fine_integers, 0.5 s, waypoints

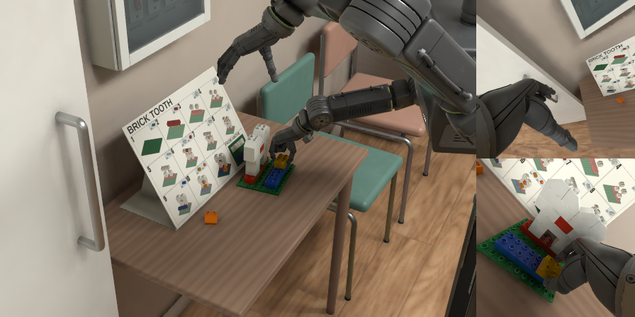R 406 -385 40, 0 0 -100, 96 -28 0, 17, tips 12 19 104, 12 60 105, 6 37 53, -8 36 47, -18 35 43. L 472 53 518, 0 0 -100, -100 0 0, 81, tips 13 10 103, 18 -89 104, 3 -90 105, -11 -90 102, -24 -88 86. Base. Camera 387 1161 1058, 8 -83 -55, -100 -10 0
40602,-38499,4035,-25166,-18804,-44,1737,1247,1855,10418,1242,6016,10526,579,3688,5326,-846,3593,4709,-1816,3479,4321,47205,5272,51781,22220,-22204,-47,8060,1264,1035,10330,1773,-8905,10425,333,-8955,10524,-1054,-9011,10210,-2363,-8791,8572,0,0,0

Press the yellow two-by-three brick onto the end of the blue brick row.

40364,-37286,6773,-25111,-18845,-49,3427,1241,787,10424,1225,7047,10525,529,3720,5905,-844,3373,5223,-1816,3279,4721,47208,5288,51802,22218,-22210,-40,8060,1264,1035,10330,1773,-8905,10425,333,-8955,10524,-1053,-9011,10210,-2363,-8791,8572,21,-8,-2
